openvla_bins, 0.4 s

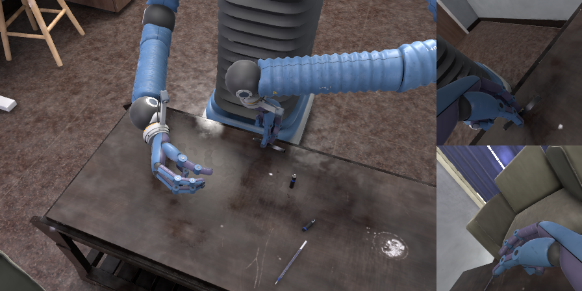R -36 68 805, 89 42 -19, -45 69 -57, 19, tips 15 24 144, 23 58 142, 6 58 142, -9 32 70. L 131 -13 995, 0 83 56, -61 44 -66, 7, tips 15 -32 144, 24 -54 142, 6 -54 142, -9 -33 65. Camera 807, 0 -64 -77

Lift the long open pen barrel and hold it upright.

128 128 128 128 128 128 42 128 128 128 128 128 128 128 128 128 128 128 128 111 149 101 64 169 166 0 128 128 128 128 128 128 128 128 128 128 128 127
